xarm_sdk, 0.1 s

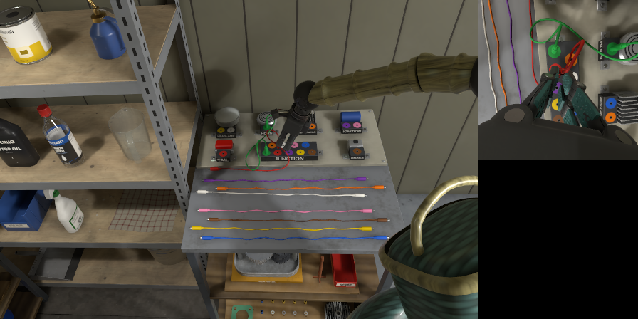R 836 43 909, 17 26 -95, 84 -54 0, 10. Base. Camera -71 274 1845, 68 -5 -73, -17 -98 -9
arm.set_servo_cartesian([836.2, 42.8, 908.9, 179.8, -18.4, 57.6])
arm.set_gripper_position(79)
base.move(0.0, 0.0, 0.0)

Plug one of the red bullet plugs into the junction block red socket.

arm.set_servo_cartesian([833.2, 44.1, 906.2, 179.8, -18.4, 57.7])
arm.set_gripper_position(1)
